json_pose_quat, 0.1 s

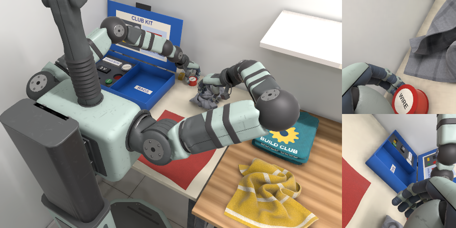R 412 -194 163, 3 13 -99, 20 97 14, 36, tips 12 15 104, 18 64 105, 3 64 105, -10 64 102. L 637 -26 23, 1 -1 -100, -94 34 -1, 35, tips 13 -15 104, 20 -63 105, 5 -62 105, -8 -34 52. Base. Camera -334 -482 853, 61 36 -70, 50 -87 -1
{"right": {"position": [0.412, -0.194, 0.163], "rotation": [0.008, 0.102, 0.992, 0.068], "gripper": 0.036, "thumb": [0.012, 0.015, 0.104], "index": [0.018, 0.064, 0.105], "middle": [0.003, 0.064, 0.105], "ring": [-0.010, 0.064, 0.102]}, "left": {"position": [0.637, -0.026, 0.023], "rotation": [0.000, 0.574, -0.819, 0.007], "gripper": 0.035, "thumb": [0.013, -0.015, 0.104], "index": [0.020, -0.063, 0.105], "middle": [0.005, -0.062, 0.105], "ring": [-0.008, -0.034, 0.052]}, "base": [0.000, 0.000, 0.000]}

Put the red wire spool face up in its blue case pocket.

{"right": {"index": [0.018, 0.063, 0.105]}, "left": {"gripper": 0.020, "thumb": [0.014, -0.025, 0.102], "index": [0.019, -0.057, 0.104], "middle": [0.005, -0.056, 0.104], "ring": [-0.008, -0.034, 0.051]}}
